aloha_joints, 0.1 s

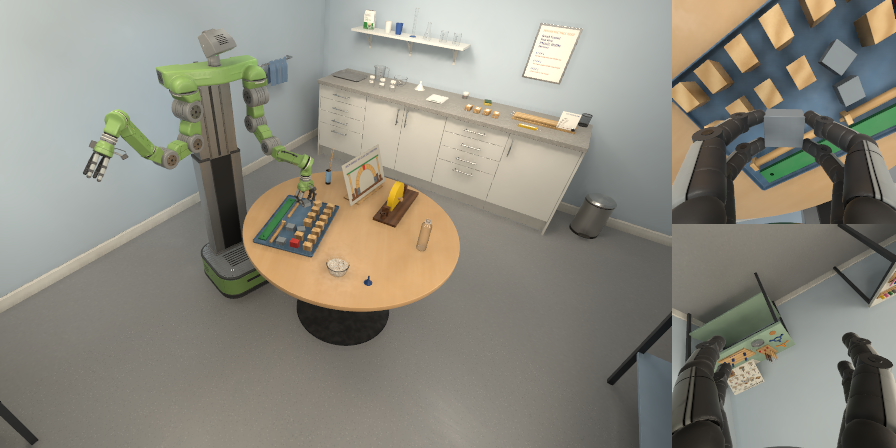R joints 70 7 64 81 129 136 68, 267 -712 510, 24 -66 -71, 94 -3 34, 126, tips 18 -74 147, 18 74 147, -18 74 147, -18 -74 147. L joints 3 -8 52 56 43 -124 127, 508 220 130, 1 0 -100, -4 -100 0, 41, tips 18 29 146, 18 -28 146, -18 -28 146, -18 28 146. Torso joints 791. Base. Camera 1902 -869 1332, -57 55 -61, 66 75 6
[0.057, -0.143, 0.912, 0.976, 0.755, -2.160, 2.224, 0.32, 0.018, 0.029, 0.146, 0.018, -0.028, 0.146, -0.018, -0.028, 0.146, -0.018, 0.028, 0.146, 1.226, 0.122, 1.112, 1.409, 2.260, 2.367, 1.194, 1.00, 0.018, -0.074, 0.147, 0.018, 0.074, 0.147, -0.018, 0.074, 0.147, -0.018, -0.074, 0.147, 0.791, 0.000, 0.000, 0.000]

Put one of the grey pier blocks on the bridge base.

[0.111, -0.072, 0.935, 0.949, 0.824, -2.280, 2.078, 0.20, 0.018, 0.023, 0.145, 0.018, -0.021, 0.145, -0.018, -0.021, 0.145, -0.018, 0.020, 0.145, 1.227, 0.129, 1.122, 1.398, 2.253, 2.377, 1.187, 1.00, 0.018, -0.074, 0.147, 0.018, 0.074, 0.147, -0.018, 0.074, 0.147, -0.018, -0.074, 0.147, 0.787, 0.000, 0.000, 0.000]
